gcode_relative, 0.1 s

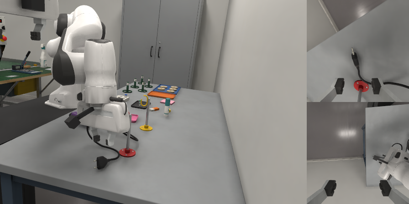R 508 -408 358, 0 0 -100, 0 100 0, 80. L 606 -227 80, 15 -11 -98, -90 39 -18, 50. Camera 901 -771 369, -26 93 -26, 95 30 10

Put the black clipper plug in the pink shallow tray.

T2 G91 G1 X1.3 Y-1.3 Z-4.7 A-0.5 B-0.1 C0.9 S50.0
